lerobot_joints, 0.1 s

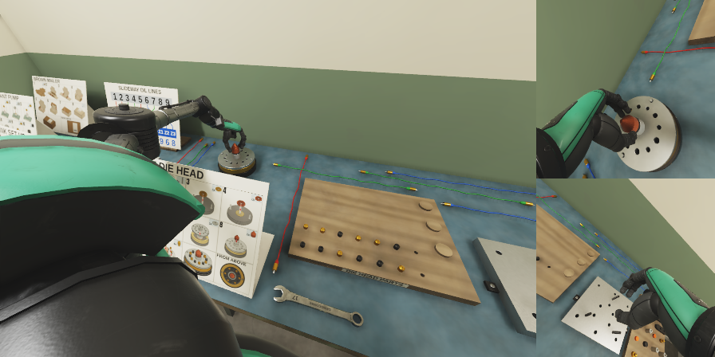R joints 70 47 -40 75 73 -81 -12, 601 -301 307, 1 0 -100, 87 50 1, 31, tips 15 23 124, 24 70 125, 6 70 125, -10 40 66, -21 39 60. L joints 70 70 -83 39 125 -51 -55, 490 654 106, -1 1 -100, -99 15 1, 36, tips 16 -22 124, 24 -73 125, 6 -73 125, -10 -43 56, -22 -41 51. Torso joints 371. Base. Head 43 40. Camera 72 58 558, 54 52 -66, 69 -73 -2
{"right_j1.pos": 70.3, "right_j2.pos": 47.1, "right_j3.pos": -40.4, "right_j4.pos": 75.5, "right_j5.pos": 73.4, "right_j6.pos": -80.9, "right_j7.pos": -12.5, "right_grip.pos": 33, "right_thumb_x.pos": 14.6, "right_thumb_y.pos": 23.3, "right_thumb_z.pos": 124.4, "right_index_x.pos": 23.7, "right_index_y.pos": 69.5, "right_index_z.pos": 125.1, "right_middle_x.pos": 5.9, "right_middle_y.pos": 69.9, "right_middle_z.pos": 124.9, "right_ring_x.pos": -9.9, "right_ring_y.pos": 40.4, "right_ring_z.pos": 65.7, "right_little_x.pos": -21.4, "right_little_y.pos": 38.6, "right_little_z.pos": 59.8, "left_j1.pos": 70.3, "left_j2.pos": 70.2, "left_j3.pos": -82.6, "left_j4.pos": 38.9, "left_j5.pos": 124.8, "left_j6.pos": -51.2, "left_j7.pos": -54.6, "left_grip.pos": 37, "left_thumb_x.pos": 15.7, "left_thumb_y.pos": -22.3, "left_thumb_z.pos": 124.1, "left_index_x.pos": 23.7, "left_index_y.pos": -73.3, "left_index_z.pos": 125.3, "left_middle_x.pos": 6.2, "left_middle_y.pos": -73.0, "left_middle_z.pos": 124.8, "left_ring_x.pos": -10.1, "left_ring_y.pos": -42.5, "left_ring_z.pos": 55.6, "left_little_x.pos": -21.8, "left_little_y.pos": -41.1, "left_little_z.pos": 50.7, "t1.pos": 371.5, "forward.pos": 0.0, "left.pos": 0.0, "turn_left.pos": 0.0, "pan.pos": 43.4, "tilt.pos": 40.4}

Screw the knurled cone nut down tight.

{"right_j1.pos": 70.3, "right_j2.pos": 47.1, "right_j3.pos": -40.4, "right_j4.pos": 75.5, "right_j5.pos": 73.4, "right_j6.pos": -80.9, "right_j7.pos": -12.5, "right_grip.pos": 33, "right_thumb_x.pos": 14.5, "right_thumb_y.pos": 23.4, "right_thumb_z.pos": 123.7, "right_index_x.pos": 23.7, "right_index_y.pos": 69.5, "right_index_z.pos": 125.1, "right_middle_x.pos": 5.9, "right_middle_y.pos": 69.8, "right_middle_z.pos": 125.0, "right_ring_x.pos": -10.0, "right_ring_y.pos": 40.4, "right_ring_z.pos": 65.7, "right_little_x.pos": -21.1, "right_little_y.pos": 38.6, "right_little_z.pos": 59.9, "left_j1.pos": 70.3, "left_j2.pos": 70.2, "left_j3.pos": -82.6, "left_j4.pos": 38.9, "left_j5.pos": 124.7, "left_j6.pos": -51.3, "left_j7.pos": -54.5, "left_grip.pos": 38, "left_thumb_x.pos": 15.7, "left_thumb_y.pos": -20.3, "left_thumb_z.pos": 124.1, "left_index_x.pos": 23.7, "left_index_y.pos": -72.8, "left_index_z.pos": 125.3, "left_middle_x.pos": 6.1, "left_middle_y.pos": -71.8, "left_middle_z.pos": 125.0, "left_ring_x.pos": -10.1, "left_ring_y.pos": -41.5, "left_ring_z.pos": 57.6, "left_little_x.pos": -21.8, "left_little_y.pos": -40.1, "left_little_z.pos": 51.7, "t1.pos": 371.5, "forward.pos": 0.0, "left.pos": 0.0, "turn_left.pos": 0.0, "pan.pos": 43.4, "tilt.pos": 40.4}
